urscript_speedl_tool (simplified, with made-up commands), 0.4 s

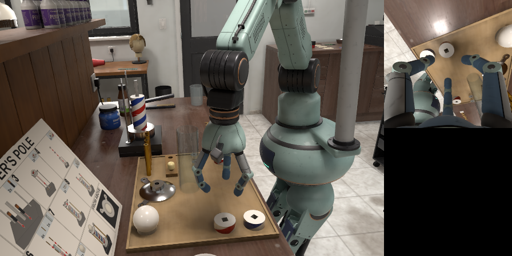R 58 368 561, 0 100 -1, -72 0 69, 60, tips 0 -38 147, 33 19 146, -33 19 147. Base. Camera 494, -1 39 92, 100 3 0

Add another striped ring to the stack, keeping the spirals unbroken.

speedl(in_tool([0.003, -0.012, 0.147, 0.00, 0.00, -0.10]), a=5)
rq_move(147)
set_thumb([0.000, 0.000, 0.000])
set_index([0.000, 0.000, 0.000])
set_middle([0.000, 0.000, 0.000])
set_base([0.000, 0.000, 0.000])
